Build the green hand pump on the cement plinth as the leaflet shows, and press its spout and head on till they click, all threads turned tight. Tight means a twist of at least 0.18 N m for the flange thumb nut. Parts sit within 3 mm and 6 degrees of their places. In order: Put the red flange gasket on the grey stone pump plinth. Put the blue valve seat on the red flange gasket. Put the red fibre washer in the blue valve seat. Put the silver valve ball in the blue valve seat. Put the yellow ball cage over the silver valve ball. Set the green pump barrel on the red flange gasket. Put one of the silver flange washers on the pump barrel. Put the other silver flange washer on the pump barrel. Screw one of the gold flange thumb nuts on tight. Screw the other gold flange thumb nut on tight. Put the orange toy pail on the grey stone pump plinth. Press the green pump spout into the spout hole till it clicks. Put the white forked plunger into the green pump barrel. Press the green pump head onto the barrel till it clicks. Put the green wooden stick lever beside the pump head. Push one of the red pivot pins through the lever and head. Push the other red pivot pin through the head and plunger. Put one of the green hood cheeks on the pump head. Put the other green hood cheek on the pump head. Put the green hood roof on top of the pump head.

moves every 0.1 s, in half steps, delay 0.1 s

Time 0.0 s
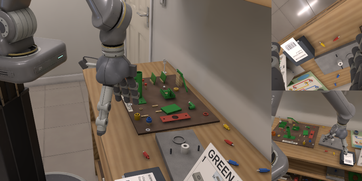C528 R484609429500600500536500593152t500408676i530590678m500590678r470590678e431476482

hold
Ri500503499r500503499
Ri500513494r500513494
Ri500520490r500520490
Ri500528482r500528482
Ri500522485r500522485
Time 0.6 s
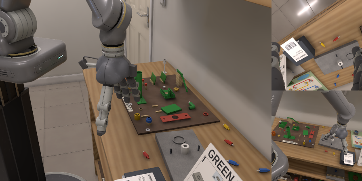C528 R484609429500600500536500593152t500408676i530609669m500590678r470609669e431476482

Ri500515489r500515489
Ri500508494r500508494
hold
Rt500501500m500499500
R504490507502506498500t500509500m500491500
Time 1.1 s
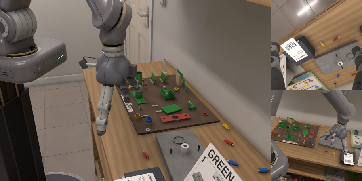C528 R484609429500600500536500593152t500407676i530624658m500590678r470624658e431476482

R506474517503514497500t500512500m500488500
R514466536505528495500t500511500m500489500
R523466558508544492500t500509499m500490499
R532472579510552490500t500508499m500489499
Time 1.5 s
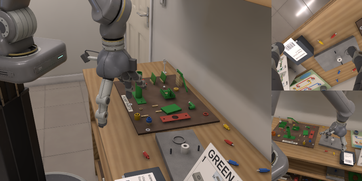C528 R487604435504600503551496586135t500419676i530623658m500577679r470623658e426473486

R539474596512554489500t500507500m500489500
R543476605516554490500t500507500m500488500
R544478609519554492500t500507500m500488500
R545478611519554494500t500508500m500488500
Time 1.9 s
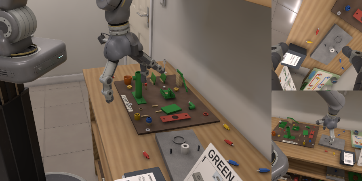C528 R496598456513599509581484557113t500427676i530623658m500564678r470623658e420470493

R547478611519554494500t500508500m500488500
R545478611521554493500t500508499m500488499
R545478611523552495500t500509500m500488495
R547476611523552495500t500509500m500488489
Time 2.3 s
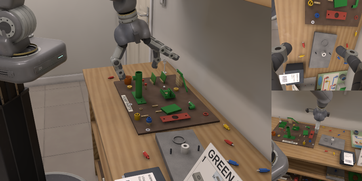C528 R506593481523596516595475517090t500436676i530623658m500549678r470623658e415468499

R546478609524552497500t500510500m500487483
R545478611526552498500t500510500m500496493
R544478609528550498500t500510500m500496493
R544478609530550498500t500511493m500499497
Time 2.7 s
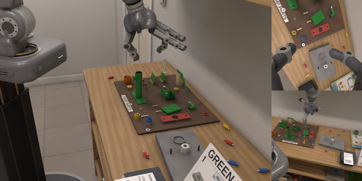C528 R516588506531592522593475473067t500446676i530623658m500536664r470623658e414468502

R546478609531550499500t500512488m500498496
R543480605531548501500t500512484
R542484597533548501500t500511491i500501499m500496498r500501499
R534492583531544501500t500513499i500498502m500483493r500498502
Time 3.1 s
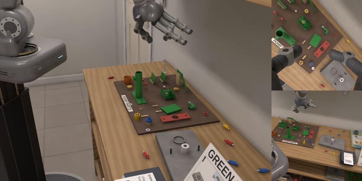C528 R525584530540587529576486436050t500461664i530623658m500534660r470623658e416468506

R529502567527536500500t500499500i500501499m500501500r500501499
R521512551518524500500t500499497m500502501
R513522532510512500500t500496495m500510504
R507518515i500503497r500503497
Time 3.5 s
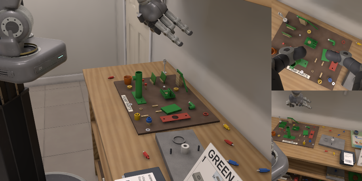C528 R531585544546582533559500419042t500465660i530622659m500531659r470622659e421470509

R503508503t500498499
Rm500501500
R498500498500500500500t500499500
hold
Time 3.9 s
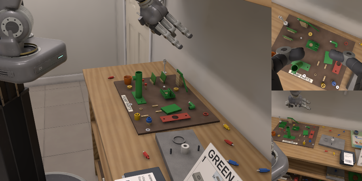C528 R531587545547582533558500418047t500464658i530622659m500534660r470622659e422470509

R500500500
R500504500e500504508
R500514500e499516506
R500530500e498530502
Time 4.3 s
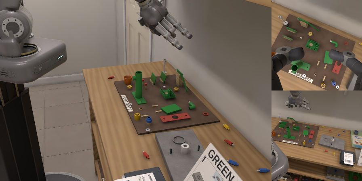C528 R531588545547582533558500419048t500463658i530622659m500534660r470622659e422472510

R502542498e502540500
R500552500e506544499
R500550500e504544499
R500544500e500542500
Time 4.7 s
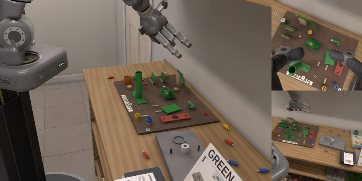C528 R531599545547582533558500418048t500463658i530622659m500534660r470622659e423481510

R500538500e498540500
R500538500e498540500
R500540500e498540500
R500542500e500540500
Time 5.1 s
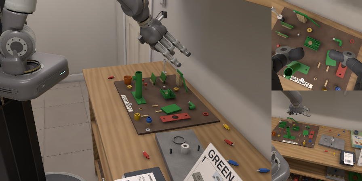C528 R532608545547582533558500418048t500463658i530622659m500534660r470622659e423490510

R500540500e500540500
R500538500e498540500
R500530500e492538500
R498516498e492528500
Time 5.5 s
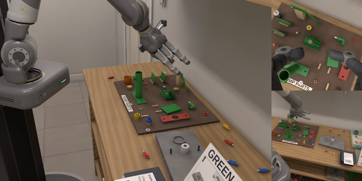C528 R532616545547582533558500418048t500463658i530622659m500534660r470622659e422499510

R500504498
hold
hold
hold
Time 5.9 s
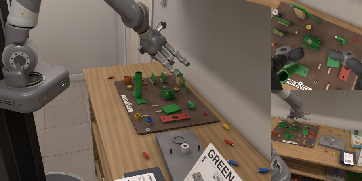C528 R532617545547582533558500418048t500463658i530622659m500534660r470622659e422500510

hold
R501492496494492499500
R503486493485480497500
R508492490474464495500
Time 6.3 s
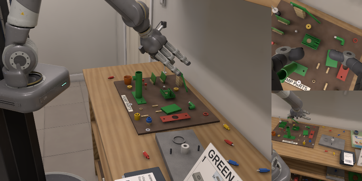C528 R532615544545583532563495423048t500463658i530622659m500534660r470622659e421500510

R513502483468450495500
R516514478465442497500
R517522474465440497500
R516530472467440497500
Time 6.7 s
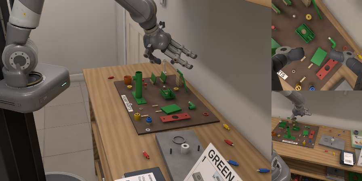C528 R535618539536589527588477459048t500463658i530622659m500534660r470622659e428502511

R518536471469440497500
R521542467471438498500
R523548464471436500500
R526552460474436502500
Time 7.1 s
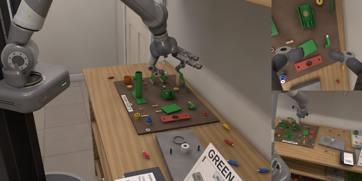C528 R539627532526594520595472511048t500463658i530622659m500534660r470622659e439508510

R526554460476436503500
R526556458478436503500
R524556460478436503500
R522554460480434504500
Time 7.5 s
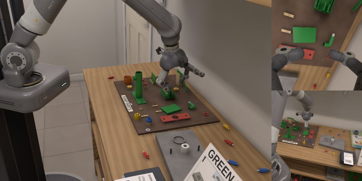C528 R545639523515598514578480560048t500463658i530622659m500534660r470622659e453516506

R523550462483434508500
R521546465485434507500
R517542468487434507500
R512536471488434509500
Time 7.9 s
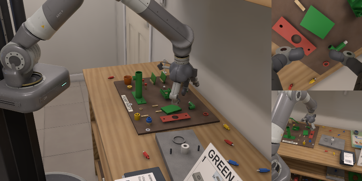C528 R549650515503600507538492592048t500463658i530622659m500534660r470622659e464527502

R511532473490434510500
R507526478492434512500e532540497
R506522480495438513500
R502518483496452511500
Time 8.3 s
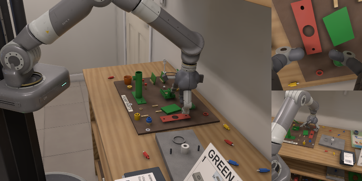C528 R551656510493600500490499599048t500463658i530622659m500534660r470622659e472536500

R501514485497468507500
R498508492498484502500
hold
hold
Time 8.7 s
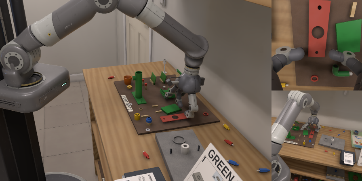C528 R550658508490599497474500597048t500463658i530622659m500534660r470622659e473539500

R500498500
hold
hold
R498516500
R498532500500500502500
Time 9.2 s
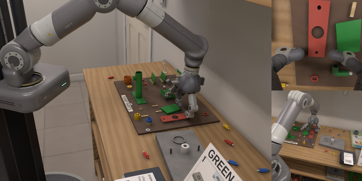C528 R550659508490599497475500597048t500463658i530622659m500534660r470622659e474539500

R498534500
R498524500t500504500i500503498m500496500r500502498
R498512500m500495500
Rt500504500m500495500
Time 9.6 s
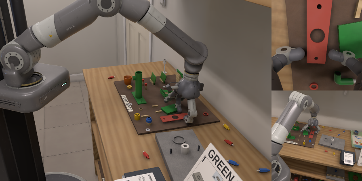C528 R550665508489599497475500597043t500465658i530623658m500532660r470621660e476542500

Rt500505500m500495500r500503497
Rt500506500m500495500
Rm500495500
Rt500500499m500499500
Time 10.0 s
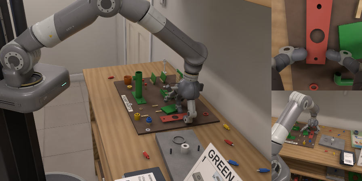C528 R550665508489599497475500597035t500470658i530625657m500528661r470621661e475542500

Rt500501499i500498502m500496498r500503498
R500500500i500494505m500494497r500499500
R500494500t500503499i500493506r500497502
R500486500i500492506r500494505
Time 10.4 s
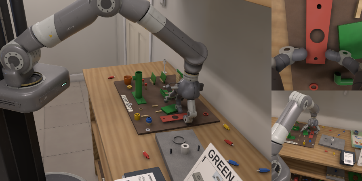C528 R550664508489599497475500597034t500469658i530620661m500526660r470620661e475542500

R500482500t500504498i500492506m500495498r500492506
R500480500t500505498i500492506m500494498r500492506
R500488500i500492505m500493498r500492506
Rt500506498i500492505m500492498r500492505
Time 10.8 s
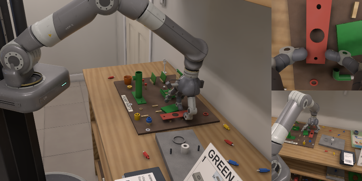C528 R550661508489599497475500597034t500469658i530611667m500526660r470612667e474540500

Ri500492505m500492497r500492505
Ri500492505
R500496500500502500500i500492505r500494503
R500488498500512498500i500493504r500494503
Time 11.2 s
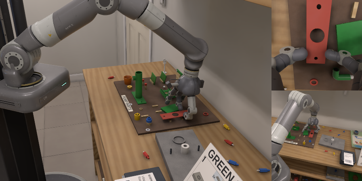C528 R550660508489599497475500597034t500470658i530602673m500526660r470604672e474540500

R500476498497526497500
R497464497495544497500i500497501r500495502
R496458493495560495500
R494454483494570493500i500498500r500496502
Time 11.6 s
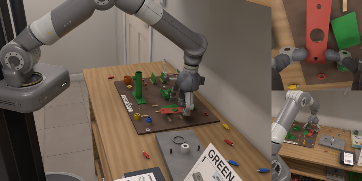C528 R550654507491600498507503600034t500470658i530596676m500526660r470597675e471535502

R493450475494572493500
R490454465497572495500
R488460455497570495500
R486470444497570495500
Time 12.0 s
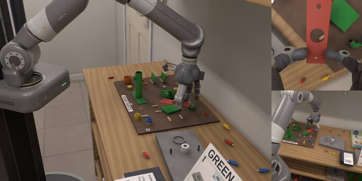C528 R548644500496600498559504581034t500470658i530595676m500526660r470595676e464527502

R482478438499572494500
R480488429499572494500
R479496423499572496500
R479502423501570496500
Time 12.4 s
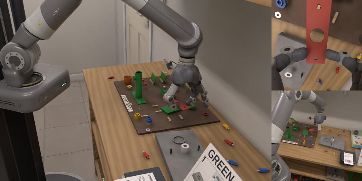C528 R544641485499600499593501538034t500470658i530595676m500526660r470595676e460523500

R481508422501570494500e492494492
R479512423501570494500e497498495
R479512425503572493500
R479514425503572495500
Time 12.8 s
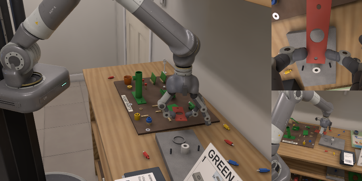C528 R540643468503600500599497483034t500470658i530595676m500526660r470595676e459522498

R482514428503570495500
R482514434503570495500
R483514440505572495500
R485516448505572495500
